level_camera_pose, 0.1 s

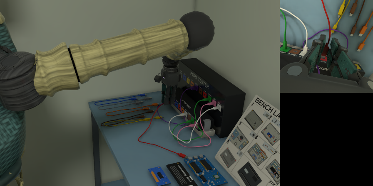R 143 756 1433, -1 100 -1, -35 1 94, 15. Base. Camera 862, 1 45 89, 100 -2 0
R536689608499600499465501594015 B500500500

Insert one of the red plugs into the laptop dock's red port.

R536693615499600500465500594000
